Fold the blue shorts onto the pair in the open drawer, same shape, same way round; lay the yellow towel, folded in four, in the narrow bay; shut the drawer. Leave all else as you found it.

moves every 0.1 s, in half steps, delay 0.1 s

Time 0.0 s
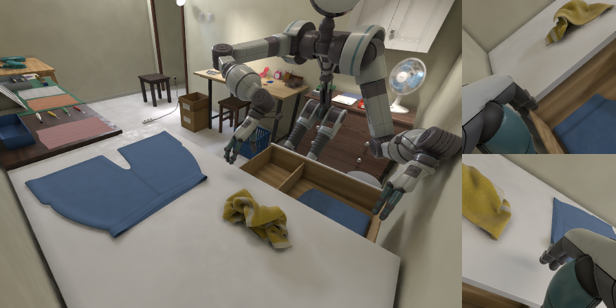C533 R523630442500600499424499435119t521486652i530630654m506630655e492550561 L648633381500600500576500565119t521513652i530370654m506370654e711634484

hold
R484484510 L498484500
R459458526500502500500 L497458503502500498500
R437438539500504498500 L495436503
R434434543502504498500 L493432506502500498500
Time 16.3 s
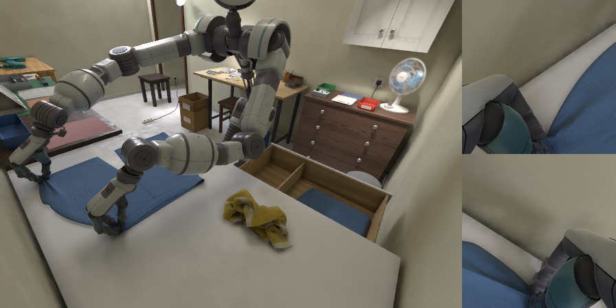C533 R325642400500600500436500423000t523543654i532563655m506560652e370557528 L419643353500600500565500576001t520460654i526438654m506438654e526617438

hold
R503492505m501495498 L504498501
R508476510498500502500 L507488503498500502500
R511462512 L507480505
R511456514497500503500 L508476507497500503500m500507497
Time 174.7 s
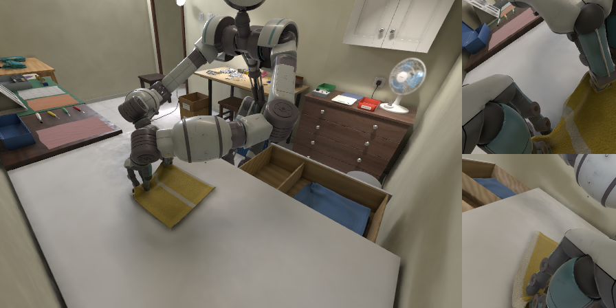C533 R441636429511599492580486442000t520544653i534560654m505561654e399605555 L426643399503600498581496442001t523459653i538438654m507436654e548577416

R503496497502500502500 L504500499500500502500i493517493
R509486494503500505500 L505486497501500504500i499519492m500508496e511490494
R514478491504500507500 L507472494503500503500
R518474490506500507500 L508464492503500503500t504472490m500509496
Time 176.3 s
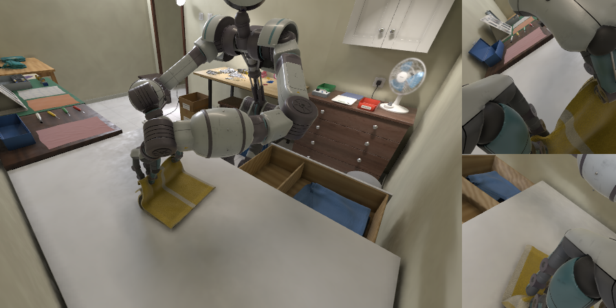C533 R455622419499600501581502442000t520544653i534560654m505561654e402595536 L438626392494600504581507442000t519457653i531437655m504437655e561572413

R526492480506500507500 L524492480503500503500
R527492482506500507500 L525492482505500505500
R526490480503500505500 L525492482505500505500i496519492
R528492479503500505500 L525492482503500505500
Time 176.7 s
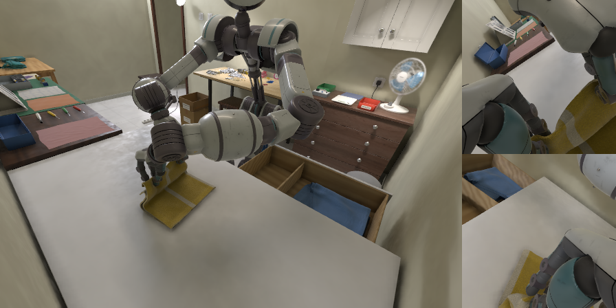C533 R460620415494600505581507442000t519544653i534560654m505561654e405592528 L443625388491599506581511442000t520457653i533438655m505436655e566571413

R523494485503500505500 L521494485503500503500
R514496491 L512496491
L502500498
hold
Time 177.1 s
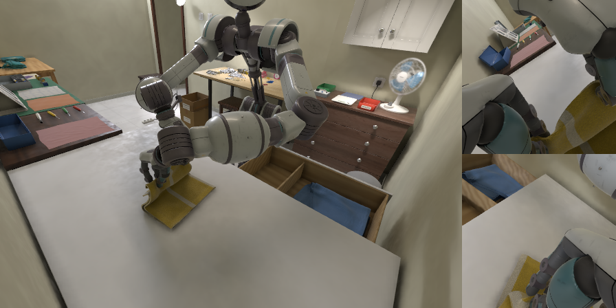C533 R464619412491599506581511442000t519544653i534560654m505561654e408590523 L446624385489599508581514443000t519457653i531438655m505436655e569572413

hold
hold
L502500500
hold
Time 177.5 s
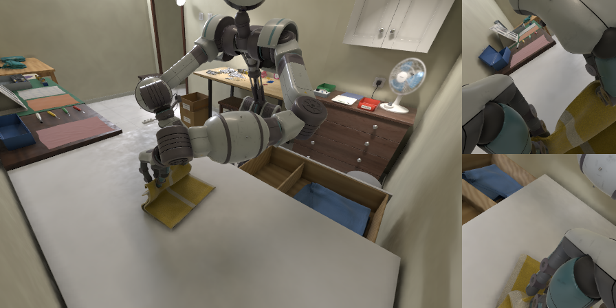C533 R464619412492599506581510442000t519544653i534560654m505561654e408590523 L446624385489599508581514443000t519457653i531438655m505436655e569572413

hold
R510504492502500502500 L507504494501500504500
R523508483503500505500 L516506488503500505500
R534508478504500507500 L523508485506500507500
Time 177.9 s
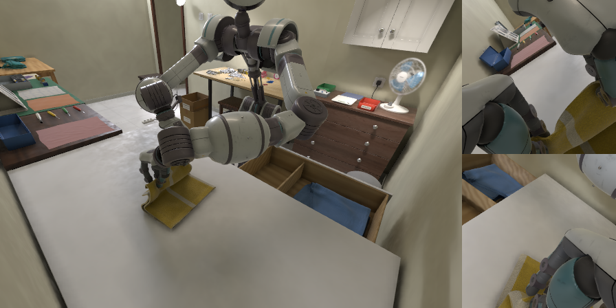C533 R465619412491599507581511442000t519544653i534560654m505561654e409590522 L447624385488599508581515443000t519457653i531438655m505436655e570572414

R534508478504500507500 L523506483506500507500
R532508479503500505500 L521506485506500507500
R528508479503500505500 L521508485504500507500
R528508479504500507500e524484468 L521508485504500507500e515504503
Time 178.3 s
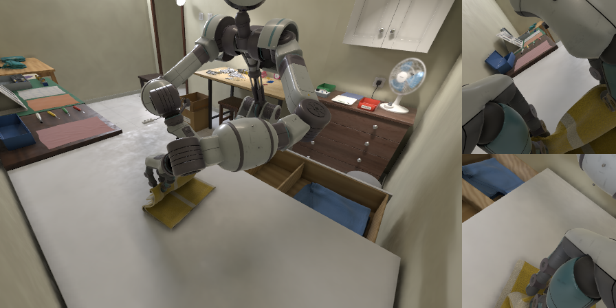C533 R472621407487599510580517443000t519544653i534560654m505561654e414588515 L451625382483598512580521444000t519457653i531437655m505436655e573574415

R530510479506500507500e524482468 L521508485506500507500e513502501
R528514479506500507500 L520510487506502507500
R525522482506500507500 L518516490506502507500
R523520483504500507500 L516518490504500507500
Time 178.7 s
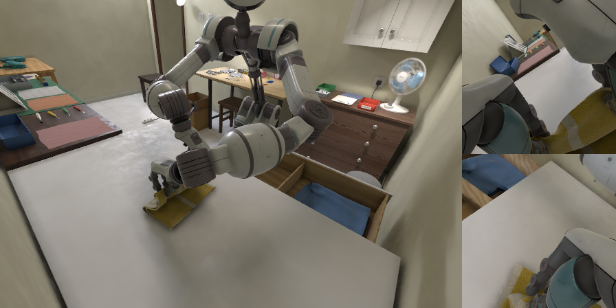C533 R477624403482597514579523444000t519544653i534560654m505560654e420585509 L455627379478596516578527444000t519457653i531437655m505436655e575575415

R523520483504500507500e519478473 L514518491506500507500
R525522484504500509500e512464471 L516516488506500507500
R523522485504500509500e512456469 L516518488506500507500
R523522485506500507500e516458470 L516518488503500505500
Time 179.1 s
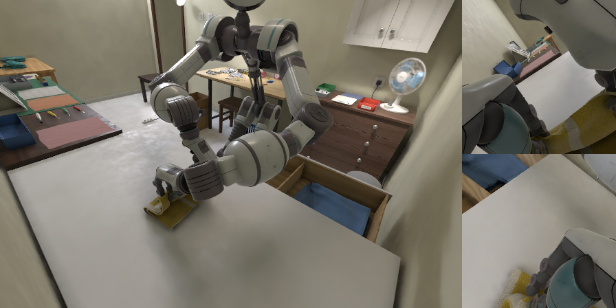C533 R482628400476595517578530444000t519544653i534560654m505560654e424580503 L458631377473594519577533445000t519457653i531437655m505436655e576578416

R521520483506500507500e518460471 L514514491503500505500
R514514491e513476483 L511510495503500503500
L506506499
hold
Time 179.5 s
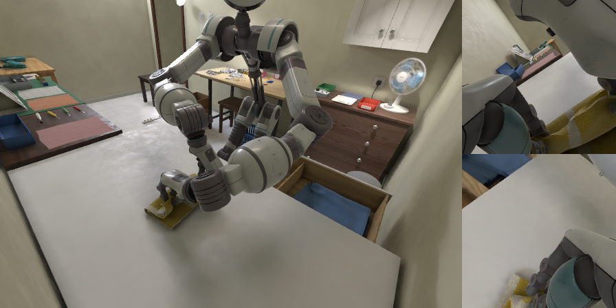C533 R486632397472594521576535446000t519544653i534560654m505560654e428573497 L461633375470593522576537446000t519457653i531437655m505436655e577580417

hold
hold
hold
hold
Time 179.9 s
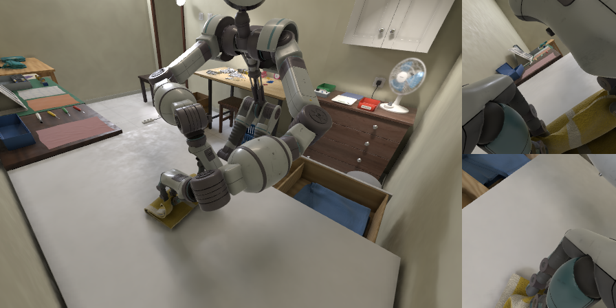C533 R485632397472594520576534445000t519544653i534560654m505560654e427573497 L460633375470593521576537446000t519457653i531437655m505436655e577580418

R502508500500500498500e496498501 L500506500
R502516500498500498500e492496502 L502512500498500498500
R500520500498500498500e491496504 L502518500
R500518500497500497500e492494502 L504516499498500498500
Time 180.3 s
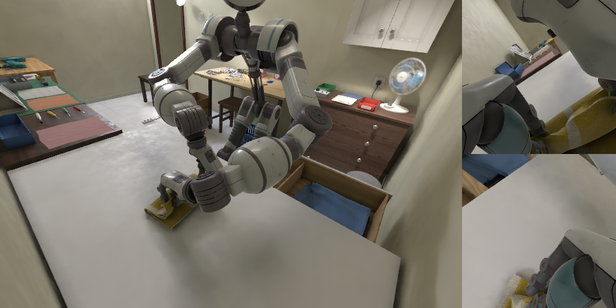C533 R486634397473594519577533445000t519544653i534560654m505560654e427573497 L461635375470593521576536446000t519457653i531437655m505436655e577581418

R500518502e493494504 L504518499499500496500
R500518502e493496504 L504516499
R502512502500500498500e496498501 L500510500
hold
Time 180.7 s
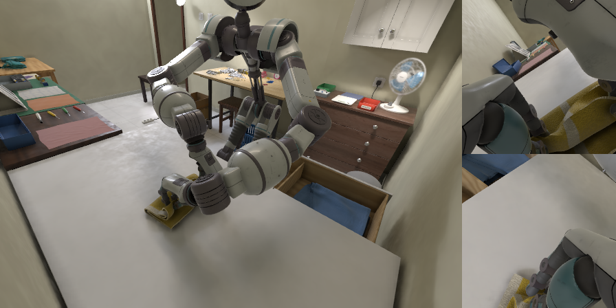C533 R486637397474595518577532445000t519544653i534560654m505560653e425571498 L462638375472594520577534446000t519457653i531437655m505436655e577581418

hold
R500502500
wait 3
R500500500497500497500t504523491i495487494m501495497e493496504 L502502500497500497500t505475491i498516493m501508495
R502500498497500495500t503508497i496500499m500508500e489492505 L503500497494500493500t504491496i499500498m501495498
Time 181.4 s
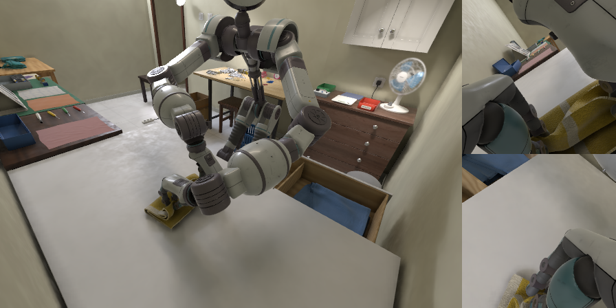C533 R486638397475595518577531445000t519544653i534560654m505560654e425571498 L461638375472594520577534446000t519457653i531437655m505436655e577581418

R502500498494500493500t502491500i497520501m500516500e485492505 L503498497494500493500t503509500i499481500m501485500
R504502499494500493500t503484501i499524500m501520501 L503502497494500493500t503517501i499477500m501482500
R503498497494500493500t503482501i499523499m501515500e487498507 L503500497494500493500t503518501i499479499m500484499
R503498497496500493500t501491501i499511500m500511501 L503498497494500491500t500510500i500489499m500488499
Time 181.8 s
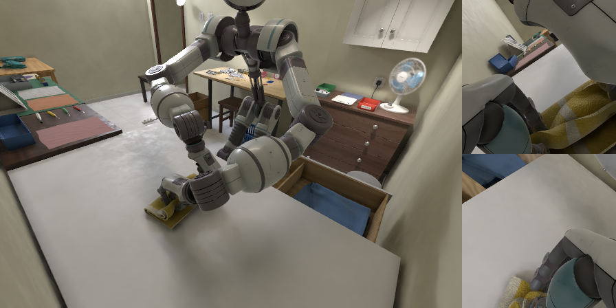C533 R487638397479597515579526444017t521538653i530576655m506575654e423570499 L462639374477596516578528445021t521464653i530421655m506422655e577580417

R502498498496500493500t500498500i500503500 L503498497494500491500t500503500i500497500m500494500
R502500500494500493500i500499500 L503498497494500493500t500499500m500498501
R503500497494500493500 L504500499494500493500t500499500i500501500
R503502497494500493500 L504500499494500491500
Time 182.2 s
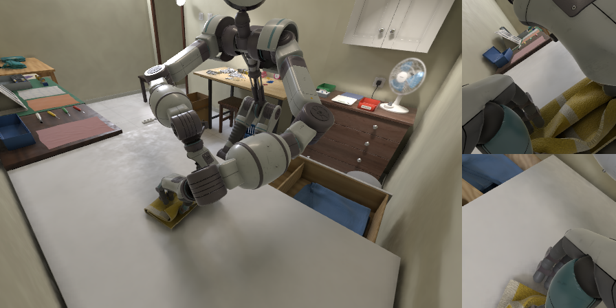C533 R488638396484598512580520443037t521529653i530587655m506586654e421571501 L463638374482598512580521443042t522473653i530411655m506411654e578577416

R504500499496500493500 L503500497494500491500
R504500499496500493500 L503498495494500493500
R503500497494500493500 L503498497496500493500
R503500497494500493500 L503500497496500493500
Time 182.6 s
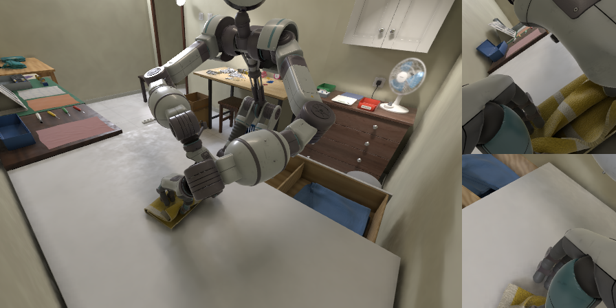C533 R489638396489599508581514443036t521529653i530586654m506586655e420574503 L464639373488599508581514443040t522473653i530412654m506412655e578576416

R502500498494500493500 L504500499494500491500
R503500497496500493500 L504500499494500493500
L502498498497500495500
hold
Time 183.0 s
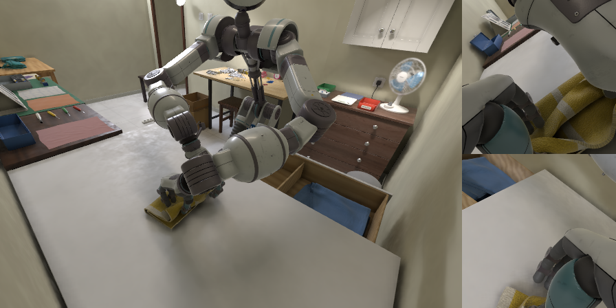C533 R489638395494600505581508442036t521529653i530586654m506586655e419576504 L465638372493600504581508442040t522473653i530412654m506412655e578574415

hold
hold
hold
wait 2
R505502497494500493500 L507504496495500495500
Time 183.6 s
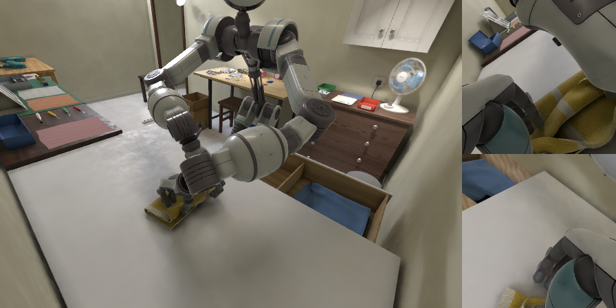C533 R490638395494600505581507442036t521529653i530586654m506586655e419576505 L466638372495600504581507442040t522473653i530412654m506412655e577574415

R509506494491500488500 L514506491491500488500
R511508494491502486500 L516506488488500484500
R512506491491500488500 L516504488488500484500
R514504491492500492500 L522504487e505482495
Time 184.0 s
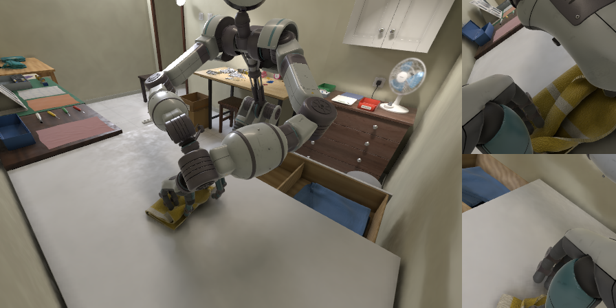C533 R492639393502600499581498442036t521529653i530586654m506586655e418580507 L468639370503600498582496442041t522473653i530411654m506412655e577572414

R516502490 L527500482497500495500
R516502490498500498500 L528502479
R514502491500500498500 L529504481i500501500
R512502489499500496500 L526502480497500497500
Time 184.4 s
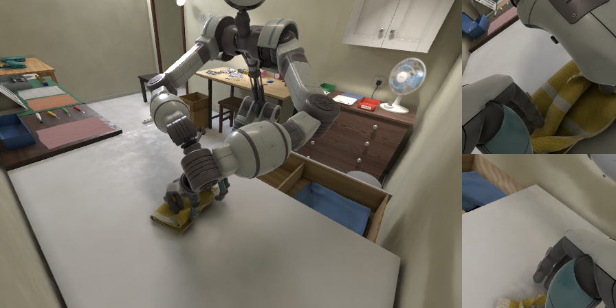C533 R495639391505600496581494442036t521529653i530586654m506586655e420583507 L474640367506600495581492442041t522473653i530411654m506412655e579569413

R514498489 L526502480
R516500490498500498500 L527502482
R513496493e503494493 L527498482500500498500i501502500
R501478504e485486499 L520478489
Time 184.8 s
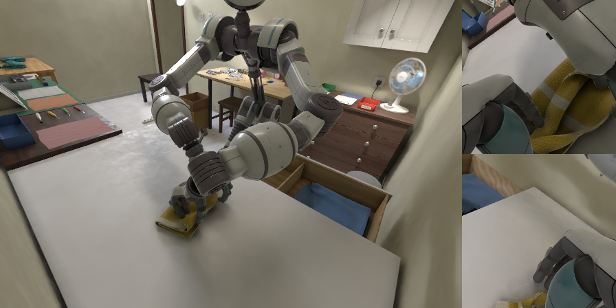C533 R498639389507600495581492442036t521529653i530586654m506586655e423583506 L479639363508600494581490443041t522473653i530411655m506412655e581569413

R487454517e469476507 L512452497500500500500
R479440525502500502500 L509436502500500502500
R482438529 L507434505i499500500
R481442527503500503500 L507438505503500503500i499499500
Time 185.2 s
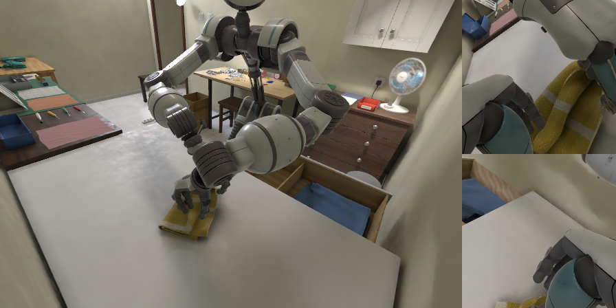C533 R496629393506600496581493442036t521529653i530586654m506586655e418579507 L482630362507600494581491442040t522473653i531413655m506412655e584565413

R483448524 L507442503e515476495
R489466515502500502500 L506464501e509480496
R497486505
hold
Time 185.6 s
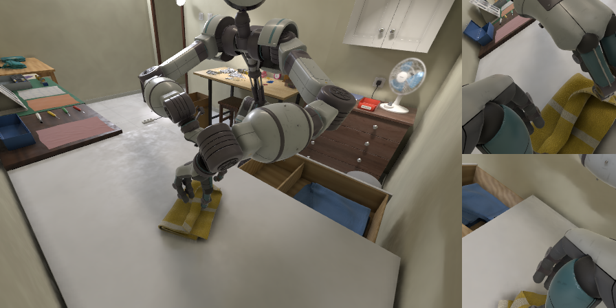C533 R493620397504600496581494442036t521529653i530586654m506586655e412574509 L483620362506600495581492442040t522473653i530412655m506412655e588561412

hold
hold
hold
hold
hold
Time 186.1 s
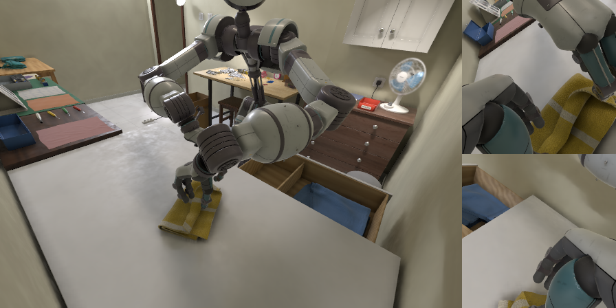C533 R493620397504600497581495442036t521529653i530586654m506586655e412574509 L483620362506600495581493442040t522473653i530412655m506412655e588561412

R485504507500492502500t500502500i500499500m500498500 L494504511499490496500t500502500i500498500m500498500
R472508512500484502500t500506500i500495500m500494500 L489508523496480493500t500505500i500494500m500494500
R463510516502478502500t500509500i500492500m500491500 L486510530495474489500t500509500i500491500m500491500
R463508516503478503500t500510500i500490500m500495500 L486508530495474489500t500508500i500492500m500492500
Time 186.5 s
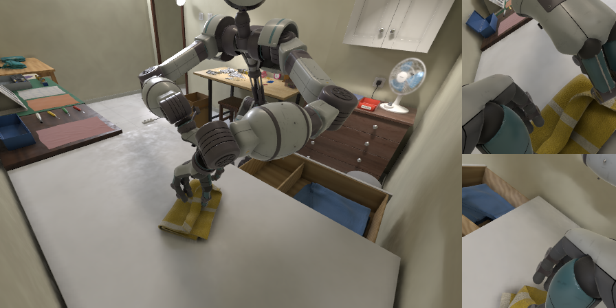C533 R489621398504600497585496448029t521533653i530583654m506582655e411574510 L482621365510599495586488450047t521476653i530408655m506408655e589561412

R465508516503480503500t500503500i500496500m500495500 L486508528496474491500
R467508516503480503500t500503500i500496500m500496500 L488510527494474491500
R467510516503478503500m500498499e492492502 L488510527494476489500
R468510513501480504500t501508498i500494499m500497499 L487510525496478491500
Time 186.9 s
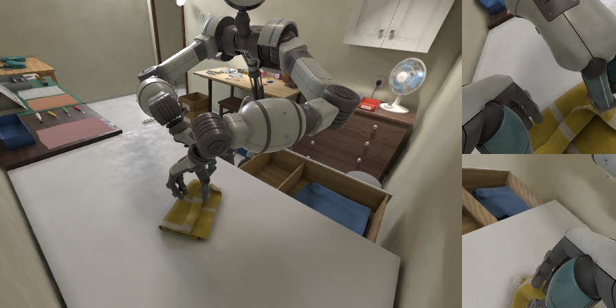C533 R482623402501600499592498462016t521540653i530576655m506576655e410574511 L480623371519598494593480468060t521482653i530402655m506402655e591560413

R477516509500488502500t500502500i500499500m500499500 L491512516499484494500
R491524504t500503499i500498499m500499500 L497514507e500498500
R498528500t499497501i500502501 L500518500e500498500
R500528500t500498501 L502518500
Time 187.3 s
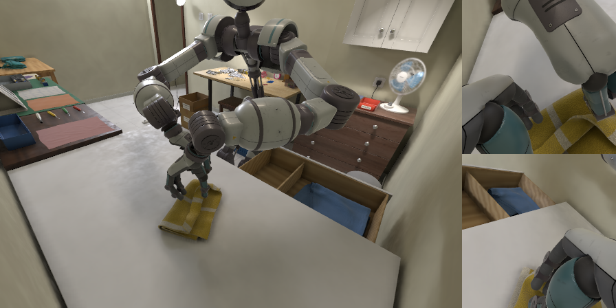C533 R478627404500600500595499469009t522544652i530573654m506574654e409575511 L479626374524597494594475477060t521482653i530402655m506402655e591560413

R500528500 L500520500
R500526500m500500501 L500518500
R498526500 L500518500
R498526500 L500518500
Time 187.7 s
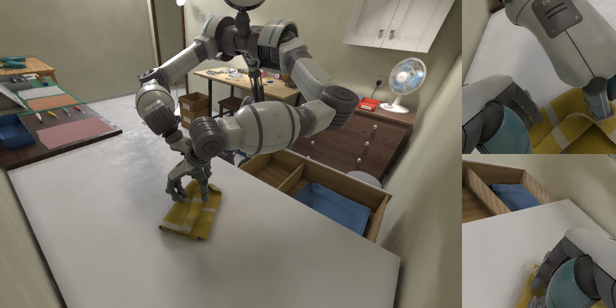C533 R478633404500600500595500469012t521541654i530575655m506574655e410577512 L479630374524597494594476477060t521482653i530402655m506402655e591561413

R500522500 L500516500
R502518500 L500514500
R500516500 L502512500
R500516500 L502512500
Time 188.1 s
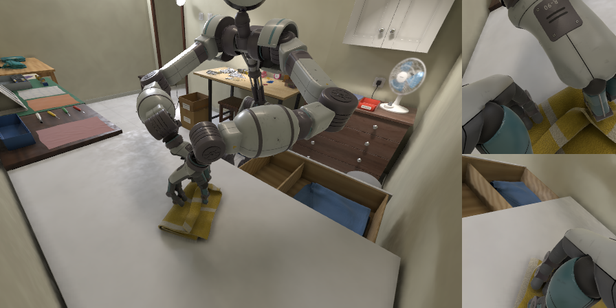C533 R478637404500600500595500469012t521541654i530575655m506574655e411580512 L479633374524597494594476477060t521482653i530402655m506402655e591563413

R500516500 L500512500
R500516500 L500514500
R500518500 L500514500
R500520500m500501500 L502514500
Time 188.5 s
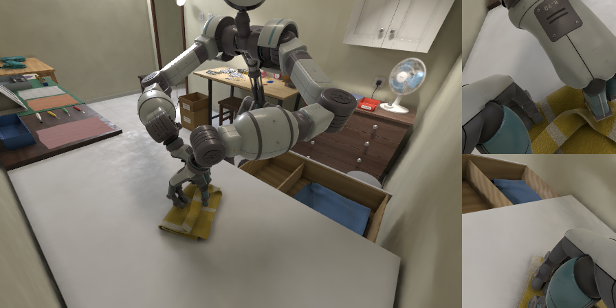C533 R478640404500600500595500469011t521542653i530574655m506574655e412581513 L479636374524597494594476477060t521482653i530402655m506402655e591564414

Rt500499500
R498516500m500502500 L500504498
Ri500501500
hold
Rt500498500
Rm500502501
L499502496
Ri501501500
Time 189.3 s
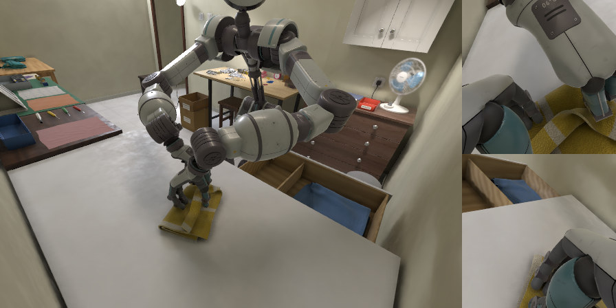C533 R478640404500600499595500469011t521542653i530574654m506574654e413582513 L479637374524597494594476477060t521482653i530402655m506402655e591564414

Rm500503502 L499502496
Rt501500500i500499500m500501501
Rt501504499i499496499m500499500
Rt501505499
R498512502e498496498 L503504497
R498508502t500503500 L513508495
Rt500502500 L521510493
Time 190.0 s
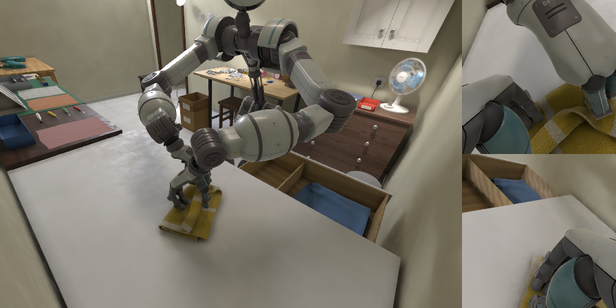C533 R478640404500600499595500469007t522545652i529572654m506573654e412581512 L480637374524597494594476477060t521482653i530402655m506401655e591565414

R498508500t500501500 L527504492
Rt501500500i500499500 L529500492i500501500
Rt500499500 L529500492
L525500492
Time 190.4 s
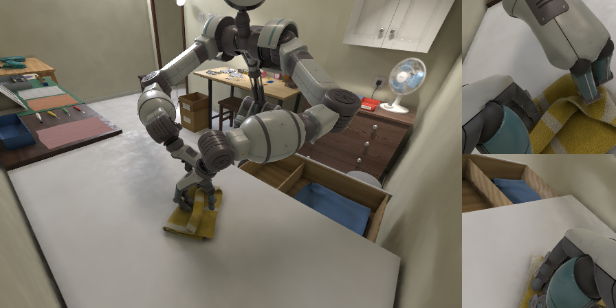C533 R478640404500600499595499469007t521545652i529572654m506573654e412581512 L485638373523597494594476477060t521482653i530401655m506401655e595564415

Rt500498500i501500500m500501500 L521496493m500501500
Rt500498501 L519494494
L518494496
Rt500499500 L515494495
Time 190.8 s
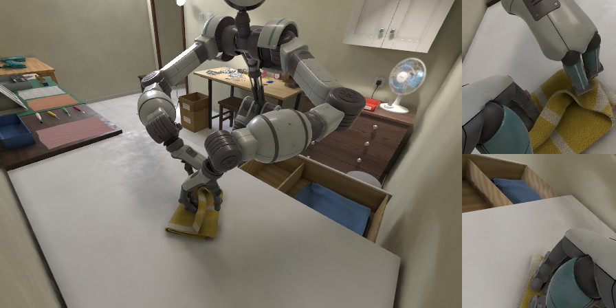C533 R478640404500600499595499469008t521544652i530572654m506573653e412581512 L490637371523597494594476477060t521483653i530402655m506402655e598563415

Rt500499500m500500501 L515494495
L519498494
L523502493
L525504492e517488502
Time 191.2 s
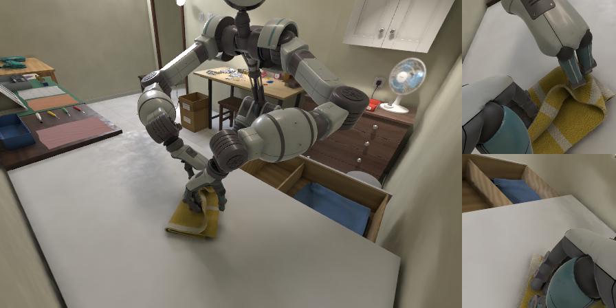C533 R478640404500600499595499469008t521545652i530572654m506573654e412581512 L494636370524597494594476477060t521483653i530402655m506402655e601562416

L525504492
L525504492
L521508495
L519508494
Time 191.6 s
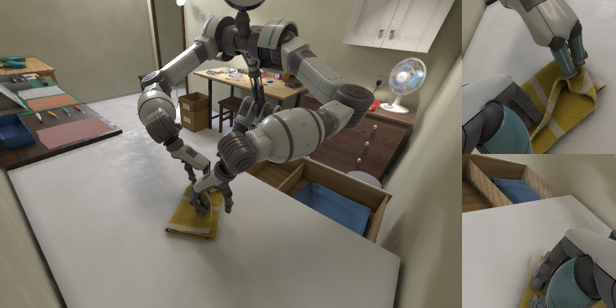C533 R478640404500600499595499469008t521545652i530572654m506573654e412581512 L499637369523597494594476477060t521483653i530402655m506402655e605560417

Rt500498501 L519508494
L519508494
L520508496
L515508495
